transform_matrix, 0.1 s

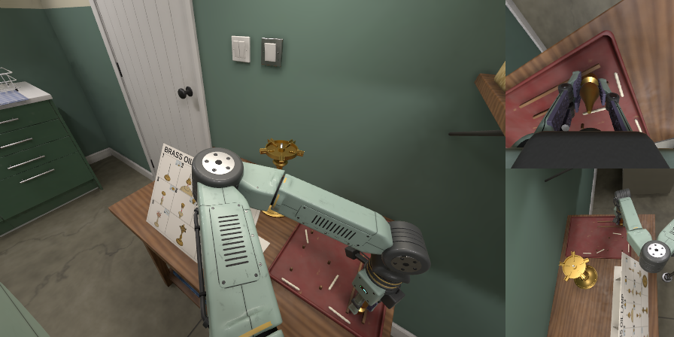R 554 -85 34, 1 0 -100, -82 57 -1, 28. Base. Camera 232 43 613, 70 40 -59, 50 -87 0
matrix: -0.565 -0.825 0.007 0.554 -0.825 0.565 -0.003 -0.085 -0.001 -0.007 -1.000 0.034; gripper: 0.028
base: 0.000 0.000 0.000

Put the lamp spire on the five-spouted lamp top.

matrix: -0.565 -0.825 0.007 0.555 -0.825 0.565 -0.003 -0.084 -0.002 -0.007 -1.000 0.048; gripper: 0.000
